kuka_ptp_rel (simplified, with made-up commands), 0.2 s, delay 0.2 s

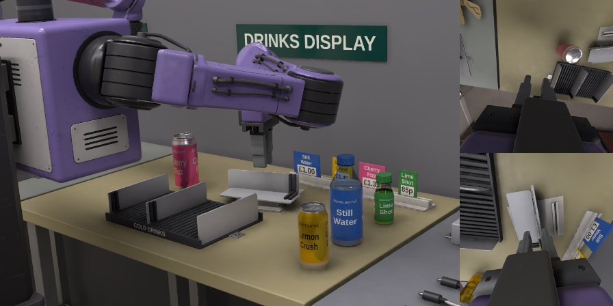R joints 74 34 101 99 -65 -115 -9, 495 -102 92, 0 0 -100, 94 34 0, 23. L joints 148 52 47 127 -32 -93 90, 384 192 243, 0 0 -100, 5 -100 0, 24. Torso joints 785. Base. Camera -572 -1102 494, 67 70 -25, 71 -70 -6

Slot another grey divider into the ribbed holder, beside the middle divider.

R: PTP_REL {A1 -2.43, A2 -0.66, A3 0.83, A4 -0.79, A5 -2.48, A6 0.55, A7 -0.74}
L: PTP_REL {A1 -0.05, A2 -0.02, A3 -0.01, A4 0.10, A5 -0.13, A6 0.12, A7 0.06}
SET_torso({t1 0.8})
